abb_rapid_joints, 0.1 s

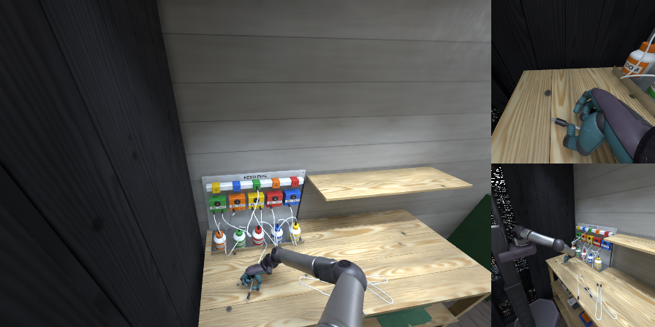R joints 47 107 56 72 -36 49 -61, 470 63 30, -47 24 -85, 45 89 0, 13, tips 17 27 106, 17 67 108, 6 44 74, -10 41 66, -21 39 60. Torso joints 914. Base. Camera 33 141 1008, 87 -11 -47, -13 -99 0
MoveAbsJ [46.9,106.8,56.0,71.7,-35.6,49.3,-60.8], vmax, fine, tool0;
g_MoveTo 12.9;
Set_thumb [17.1,27.3,106.0];
Set_index [17.3,66.5,107.8];
Set_middle [6.1,43.9,74.5];
Set_ring [-9.6,40.6,66.3];
Set_little [-21.5,39.0,59.6];
Set_torso [914.3];
Set_base [0.0,0.0,0.0];

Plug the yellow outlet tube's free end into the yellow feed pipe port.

MoveAbsJ [46.2,106.7,52.0,72.9,-31.8,45.8,-64.0], vmax, fine, tool0;
g_MoveTo 13.5;
Set_thumb [17.2,26.6,106.6];
Set_index [17.3,66.9,107.7];
Set_middle [6.0,43.9,74.4];
Set_ring [-9.6,40.6,65.9];
Set_little [-21.3,39.0,59.8];
Set_base [0.2,0.0,0.0];
